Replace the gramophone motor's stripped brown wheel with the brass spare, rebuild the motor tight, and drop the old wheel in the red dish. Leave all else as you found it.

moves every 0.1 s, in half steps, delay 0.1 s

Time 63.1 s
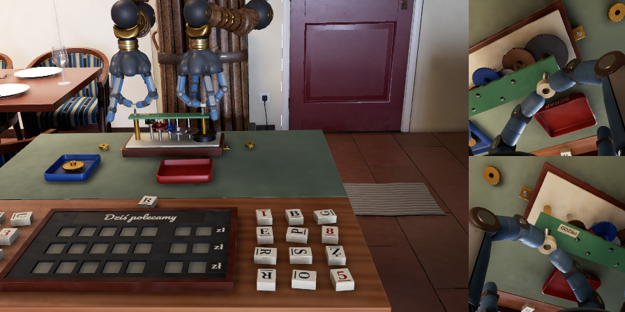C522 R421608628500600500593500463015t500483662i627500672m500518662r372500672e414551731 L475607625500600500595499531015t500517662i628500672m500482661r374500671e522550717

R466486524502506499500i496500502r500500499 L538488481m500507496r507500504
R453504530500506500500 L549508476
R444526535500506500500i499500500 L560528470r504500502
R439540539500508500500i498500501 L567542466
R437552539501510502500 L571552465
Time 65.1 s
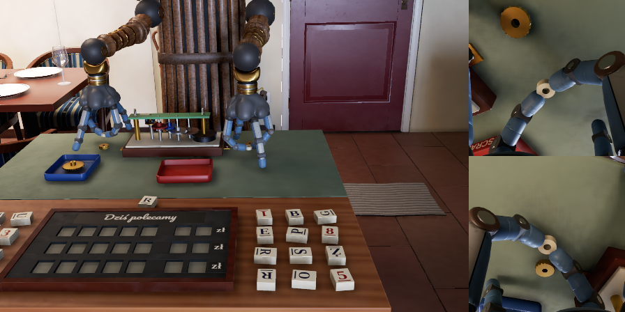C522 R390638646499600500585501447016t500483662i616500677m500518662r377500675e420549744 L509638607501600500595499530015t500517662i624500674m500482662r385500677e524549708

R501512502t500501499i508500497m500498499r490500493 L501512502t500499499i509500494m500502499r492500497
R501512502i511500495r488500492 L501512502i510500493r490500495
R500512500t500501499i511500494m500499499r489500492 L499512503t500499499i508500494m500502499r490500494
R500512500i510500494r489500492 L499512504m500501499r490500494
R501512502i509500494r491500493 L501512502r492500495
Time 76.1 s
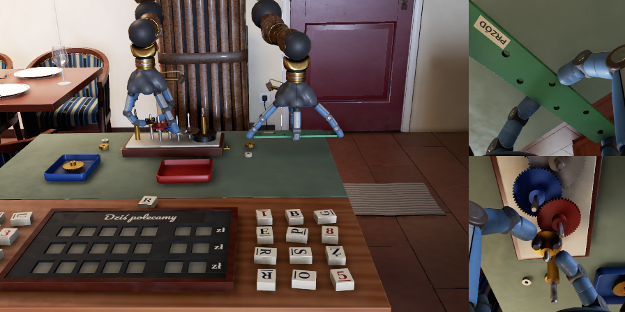C522 R433622628500600501422501437037t500471663i646500658m500528663r354500657e422550732 L545632615500600500505500600035t500530663i639500664m500475662r363500664e530550717

Rt500505500m500498500
R499498503500502500500t500500499m500499499
Rt500501498i498500502m500495497r502500502
Ri494500506m500494496r506500505
Rt500502499i492500507r508500507
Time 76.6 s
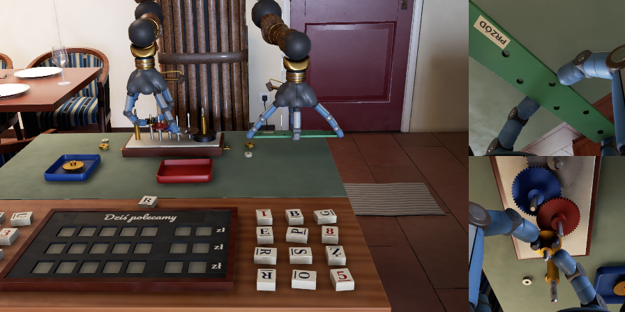C522 R433622628500600501422501438031t500474662i645500658m500524662r355500658e422550732 L545632615500600500505500600035t500530663i639500664m500475662r363500664e530550717

Ri492500507m500496498r508500507
Ri492500506r508500506
Rt500502499r506500505
Ri495500503r505500504
Ri494500504r505500503
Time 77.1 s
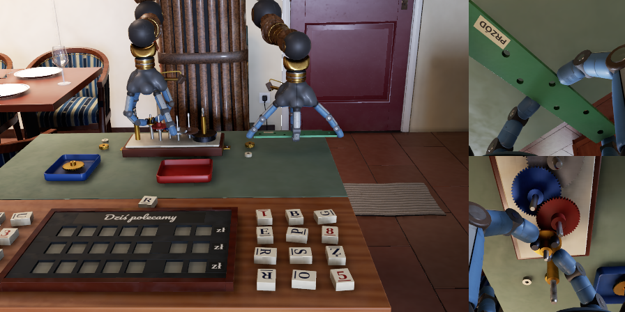C522 R433622628500600501422501438030t500474662i634500668m500524662r366500667e422550732 L545632615500600500505500600035t500530663i639500664m500475662r363500664e530550717

R499500503i494500504r503500502
R497502503i493500504r501500500
hold
hold
Ri497500502
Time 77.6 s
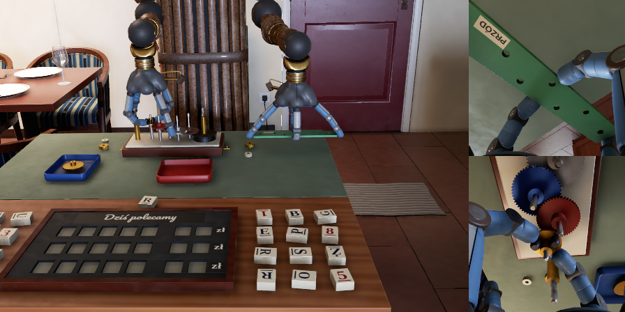C522 R433622628500600501422501438030t500474662i625500673m501524662r374500673e422550732 L545632615500600500505500600035t500530663i639500664m500475662r363500664e530550717

Ri496500502
Re487502498
hold
Re482502497
hold
Re484502495
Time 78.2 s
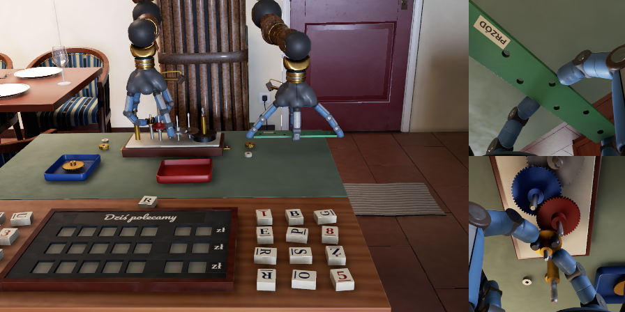C522 R433622628500600501422500438030t500474662i621500675m501524662r374500673e420551732 L545632615500600500505500600035t500530663i639500664m500475662r363500664e530550717

hold
Re484502497 Lt500484489i492500506m501524484
R499500503
Re486500496
hold
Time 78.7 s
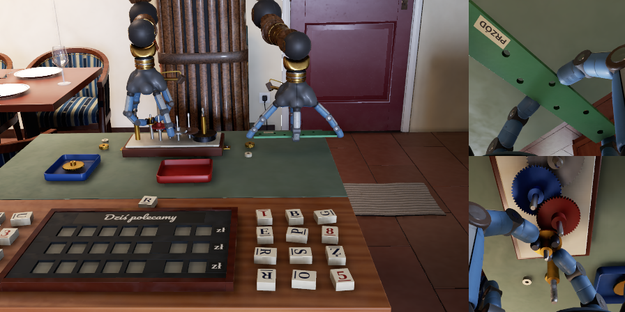C522 R433622628500600501421501438030t500474662i621500675m501524662r374500673e417551731 L545632615500600500505500600035t500530663i639500664m500475663r363500664e530551717

R499494503t500503499m498497499
R499476503e491502497
R499456503
R499444503t500503498m498495498
R494444506500496500500
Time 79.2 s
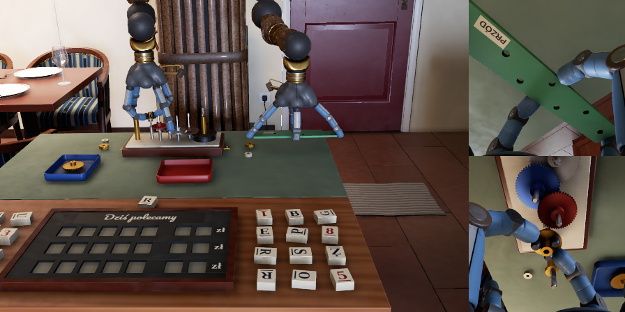C522 R433616628500600500422500438030t500474663i621500675m500524663r374500673e415551731 L545632615500600500505500600035t500530663i639500664m500475663r363500664e530551717

R483448518500484500500
R468456531500474500500
R455472542500468500500
R446492549500468500500
R445514551501468502500
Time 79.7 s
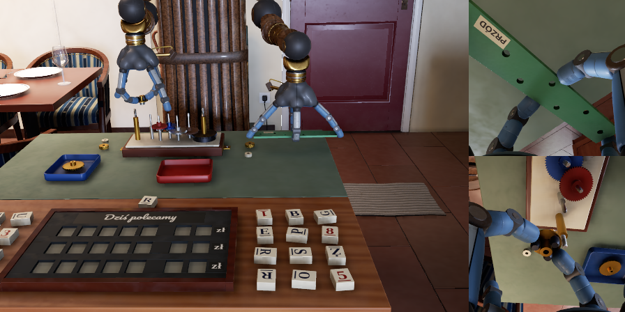C522 R425605636501600500436500423030t500474663i621500675m499524663r374500673e416551737 L545632615500600500505500600035t500530663i639500664m500475663r363500664e530551717

R448532548501468502500m501495497
R453546544501466502500 L499498503
R458554539501466502500
R499498503500500500500
hold
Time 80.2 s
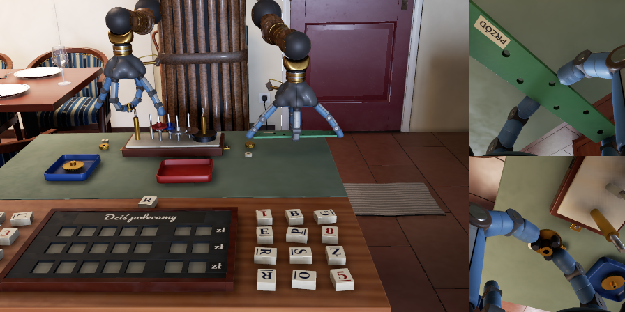C522 R413615647500600501460501408030t500474663i621500675m500524663r374500673e419549750 L545632615500600500505500600035t500530663i639500664m500475663r363500664e530551718

hold
hold
hold
R501498502
hold
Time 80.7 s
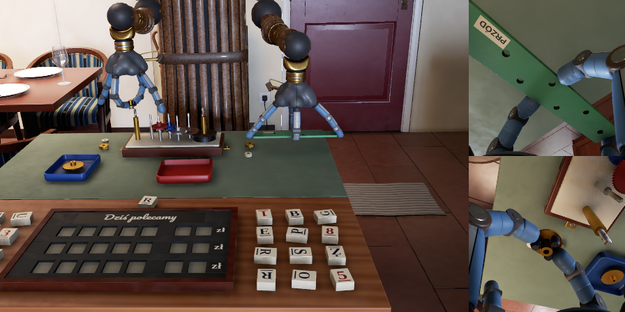C522 R415612645500600500454500411030t500474662i621500675m500524663r374500673e418549749 L545632615500600500505500600035t500530663i639500664m500475663r363500664e530551718

hold
hold
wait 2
R499500503500498500500
R496504508500494500500
R495512512500490500500
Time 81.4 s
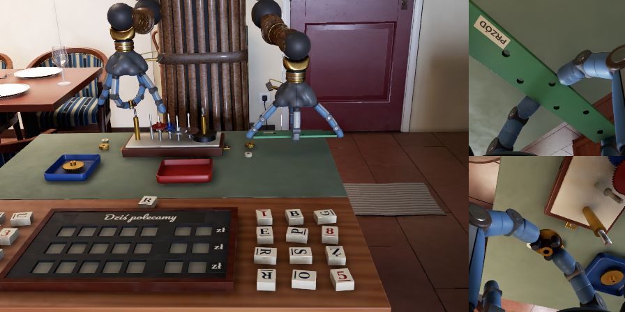C522 R415612645500600500455500410030t500474662i621500675m500524663r374500673e418549748 L545632615500600500505500600035t500530663i639500664m500475663r363500664e530551718

R492518515499486498500e487498511
R488520516499482498500e479498513
R485524519500478500500e478498516
R482526523500476500500e478498517 Lm500524482r508500505
R480528523500476500500e477498520
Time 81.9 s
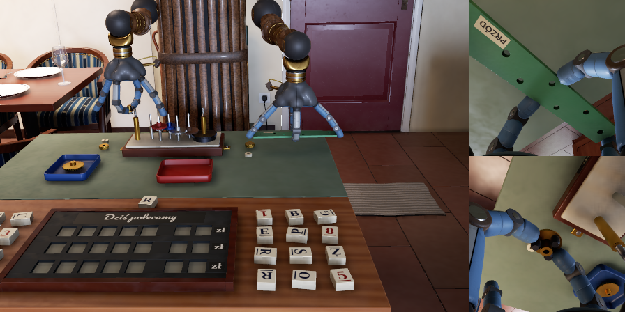C522 R412618649501600500471501404030t500474662i621500675m500524663r374500673e415548752 L545632615500600500505500600035t500530663i639500664m500475663r363500664e530550718

R478526522500476500500e476498518
R477522520498478501500t500503499m500494496e476496516
R476520518499480503500e477496514
R480516515499484503500e480498509
R482512510500488500500e483498506
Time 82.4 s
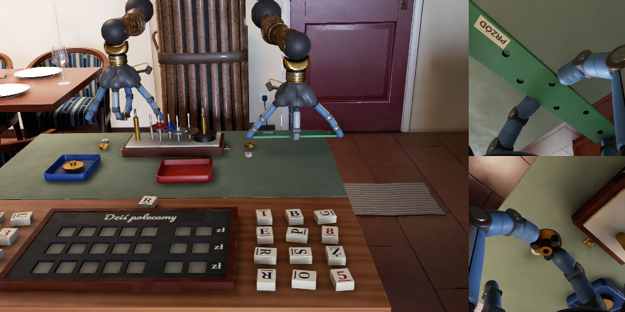C522 R406625654500600500492500400030t500474663i621500675m500523663r374500673e409547757 L545632615500600500505500600035t500530663i639500664m500475663r363500664e530550717

R487506506500492500500e488498502
hold
R499498503500498500500
hold
R501498502
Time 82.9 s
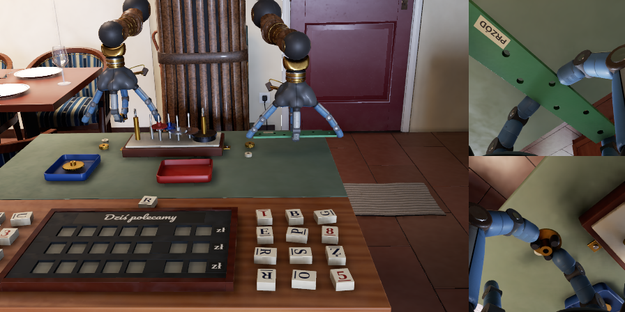C522 R404626655500600500497500400030t500474663i621500675m500523663r374500673e406547758 L545632615500600500505500600035t500530663i639500664m500475663r363500664e530550717

hold
R501512502
R501532502
R499546503
R499552503
R501546502
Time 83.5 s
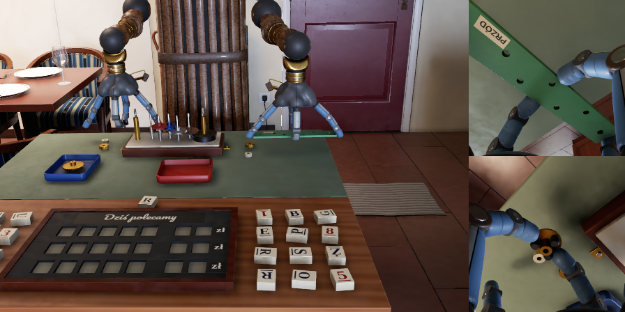C522 R404632655500600501497501400030t500474663i621500675m500523663r374500673e406547758 L545632615500600500505500600035t500530663i639500664m500475663r363500664e530550717

R501534502498500501500
R499520503
R499508503
hold
hold
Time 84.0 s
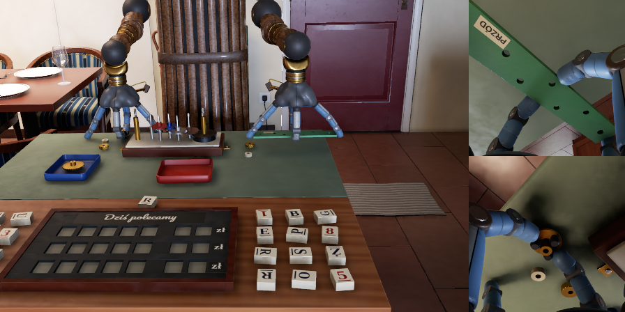C522 R404641655500600500497500400030t500474663i621500675m500523663r374500673e406548756 L545632615500600500505500600035t500530663i639500664m500475663r363500664e530550717

R501500502t500502499m500497499r497500498
R501500502500498500500t500501500m500499500r499500500
Rt500499500m500501500
Rt500498500m500502500
Rt500497500m500503500
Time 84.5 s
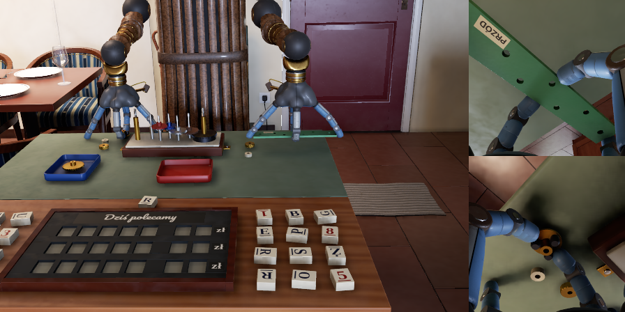C522 R404641655500600500498500400031t500474664i621500675m500524663r374500673e406548756 L545632615500600500505500600035t500530663i639500664m500475663r363500664e530550717

Rt500496500i502500499m500504500
Rt500496500i513500492m500506500r491500494
R501496502500502500500i516500490r487500491
R501470502i519500487r485500489
R500448500i514500490r489500491
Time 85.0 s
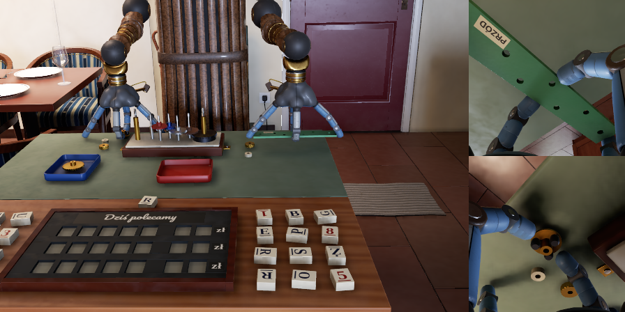C522 R404640655501600500497500400042t500469664i633500667m500530663r365500667e406548757 L545632615500600500505500600035t500530663i639500664m500475663r363500664e530550717

R499460503t500500499i509500493r495500495
Ri505500496r495500496
Rr495500496
Ri502500498r495500496
R502494499500498500500t500503500m500497499r495500496
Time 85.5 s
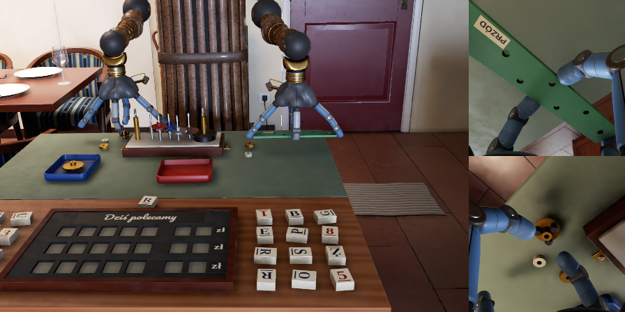C522 R404633655500600500497500400043t500469663i645500659m500531663r357500660e406547758 L545632615500600500505500600035t500530663i639500664m500475663r363500664e530550717

R510462493500492500500t500509500m500494499
R520428483500486500500t500510500
R531412473500482500500t500505500m500495500
R543414465501480502500t500503500m500495500
R557424454501480502500m500495500
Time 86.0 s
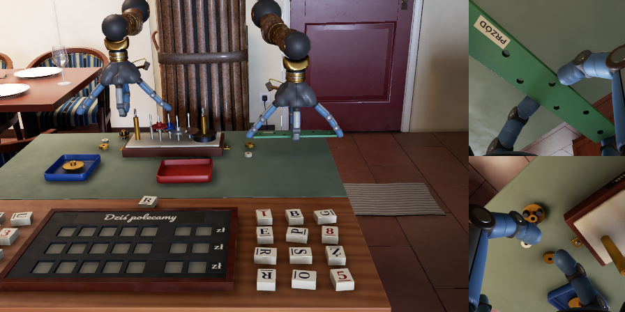C522 R409618650500600500508500400028t500478663i643500660m500525663r354500658e406548756 L545632615500600500505500600035t500530663i639500664m500475663r363500664e530550717

R566438445500480500500t500502499i502500498m500498499r501500501
R575464438502480499500t500501500i503500497m500498500r500499500
R578484435502480499500t500501499i502500498m500498499r501500501
R577494438499480498500t500503499i499500501m500495498r504500504
R571498441499482498500t500500501i505500496m500500501r500500499
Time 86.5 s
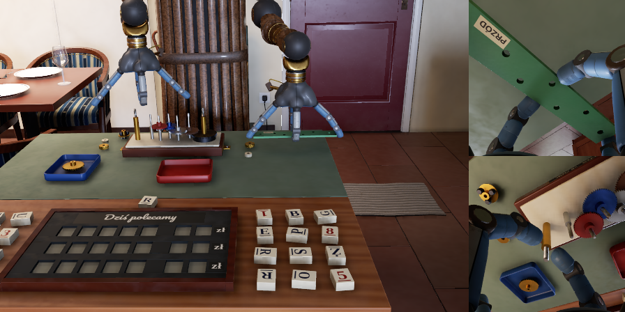C522 R429607634499600500527501404021t500480662i642500661m500521662r354500658e407551737 L545632615500600500505500600035t500530663i639500664m500475663r363500664e530550717

R557514454499484498500t500499501m500501501r499500499
R540532468499486498500i504500496r496500497
R520548485r497500497
R505556496497498499500i502500498r497500497
R499552503i504500496r499500499
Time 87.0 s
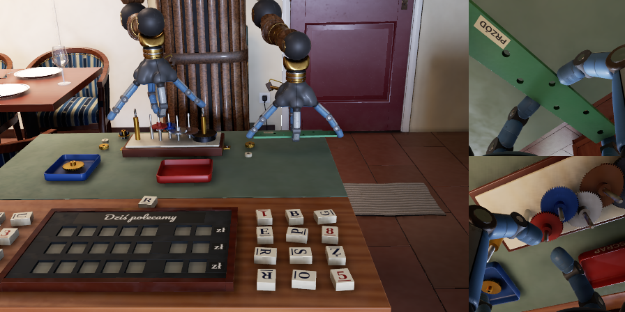C522 R440616624500600501538501408022t500479663i643500660m500521663r355500658e410551723 L545632615500600500505500600035t500530663i639500664m500475663r363500664e530550718

R497540503i503500497
R497522503i504500496
hold
R499500503500500500500
hold
Rt500502500i503500497m500498500
Rt500504500m500496500
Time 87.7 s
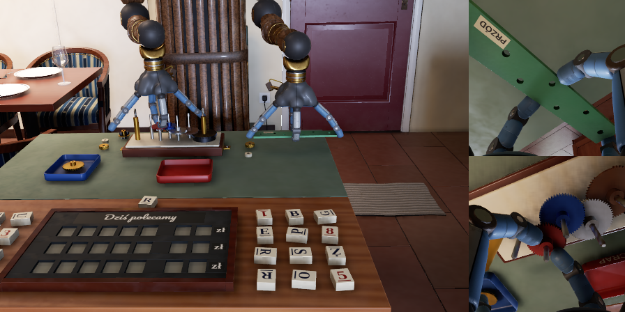C522 R440623624500600500538500408022t500479662i643500661m500520662r354500658e410551724 L545632615500600500505500600035t500530663i639500664m500475663r363500664e530550718

Rt500504500
Rt500504501m500496501
Rt500504501m500496501
Rt500499500m500496500
Rt500501499m500498498r501500501
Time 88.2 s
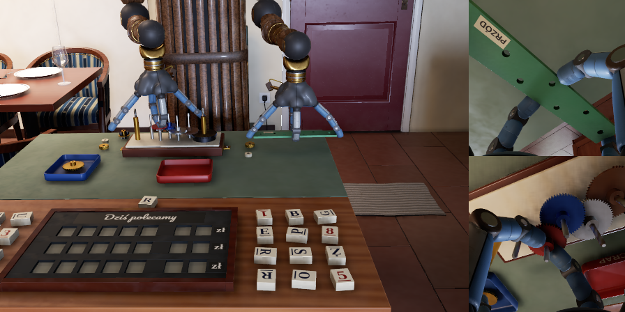C522 R440623624500600500538500408011t500485663i642500662m500516663r354500658e410551724 L545632615500600500505500600035t500530663i639500664m500475663r363500664e530550718

Rt500503497i501500499m500496496r505500504
Rt500506496i497500503m500494495r507500506
Ri493500505r508500506
Ri493500506r508500506
Ri493500505r508500506
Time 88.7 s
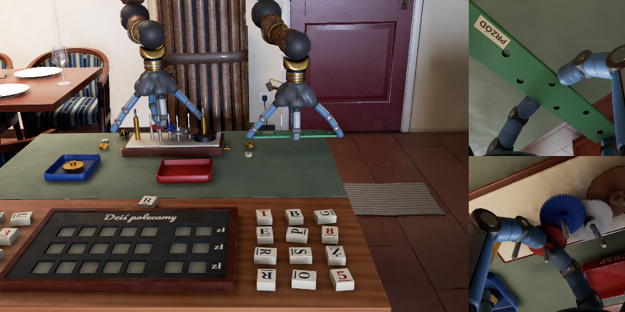C522 R440623624500600500538500408010t500485662i636500666m500515662r361500664e410551724 L545632615500600500505500600035t500530663i639500664m500475663r363500664e530550718

Ri492500505m500493496r508500505
Ri492500505r508500505
Ri493500504r508500505
R499494503i493500504r508500505
R499474503i494500503r509500505
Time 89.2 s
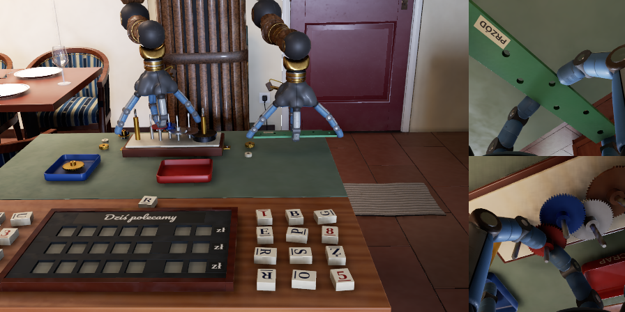C522 R440623624500600500538500408010t500485662i626500672m500515662r373500671e410551724 L545632615500600500505500600035t500530663i639500664m500475663r363500664e530550718

R501452502i495500503r509500504
R501440502
R499440498i496500501r505500502 Lm501525481
R493452479500498500500i498500500
R488470458500494500500
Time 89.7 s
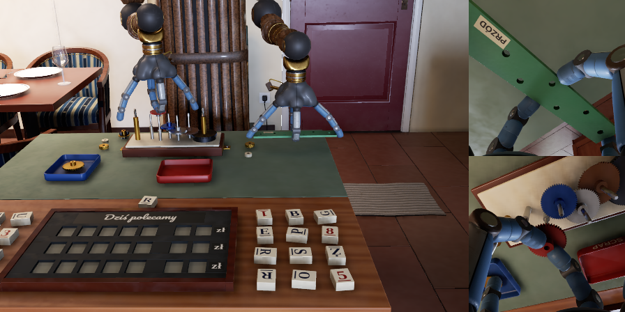C522 R440610624500600500538500408010t500485662i618500676m500515662r383500676e410551724 L545632615500600500505500600035t500530663i639500664m500475663r363500664e530550718

R484492442500494500500i498500501
R482512432500494500500
R480530425500492500500
R479540421500492500500
R479548423498492501500
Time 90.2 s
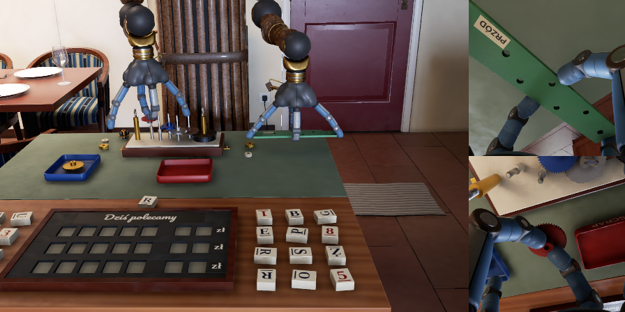C522 R435612605500600501544501410010t500485662i616500677m500515662r384500677e412549709 L545632615500600500505500600035t500530663i639500664m500475663r363500664e530550718

R478554425498492501500
R479560429498492501500
R483564434497492499500
R485568448497492499500
R488568462496492501500
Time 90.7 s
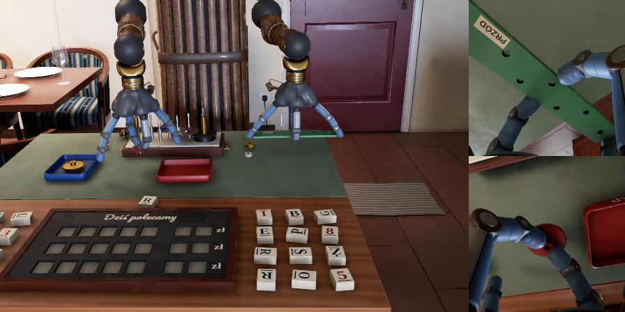C522 R431629586500600502551501414010t500485662i616500677m500515662r384500677e414544689 L545632615500600500505500600035t500530663i639500664m500475663r363500664e530550718

R494554483
R499536498
R499516504
R499504503
hold
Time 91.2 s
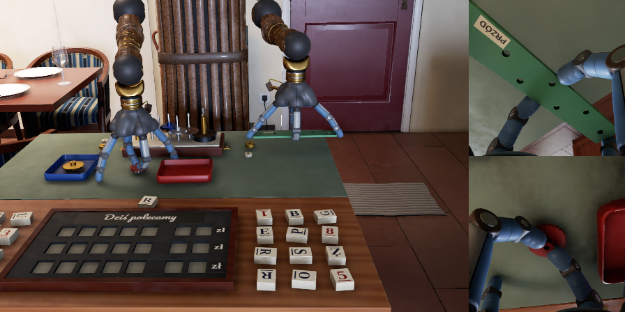C522 R429640582500600500554500416010t500485662i616500677m500515662r384500677e414541681 L545632615500600500505500600035t500530663i639500664m500475663r363500664e530550718

hold
R501500502500498500500t500503498m500495496
Rt500501500m500498499
R499496503t500499500m500501500
Rt500499500m500501500
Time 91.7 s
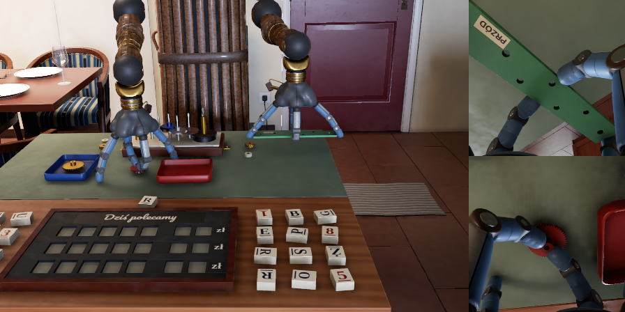C522 R429640582500600500554500416011t500485662i616500677m500515662r384500677e414541681 L545632615500600500505500600035t500530663i639500664m500475663r363500664e530550718

Rt500498499m500502499
Rt500497499m500502499
Rt500496500m500503500
R501494502500502500500t500498500i506500497r494500498
R501482502t500499501i517500491m500503501r482500491
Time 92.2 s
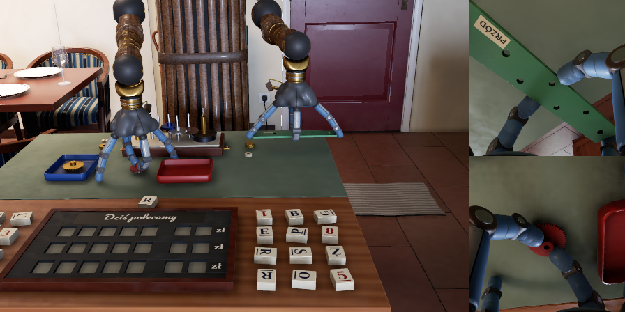C522 R429640582500600500554500416018t500480662i616500677m500518662r384500677e414541681 L545632615500600500505500600035t500530663i639500664m500475663r363500664e530550718

R500466506500502500500i520500488r480500489
R504450518499514498500t500499501i516500490r480500487
R511440534500528500500i515500489r488500491
R518442549500534500500i511500491r490500492
R521446558500536500500i508500493r495500495
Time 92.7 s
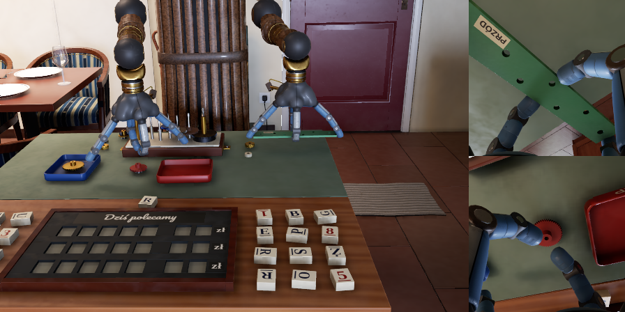C522 R431628586500600500541500409022t500479663i640500663m500521663r359500662e414544688 L545632615500600500505500600035t500530663i639500664m500475663r363500664e530550718

R523452564502536499500
R523458566502536499500i502500498r496500496
R524462568502536499500
R525464572502536499500i501500500r495500496
R528466573502536499500r495500496
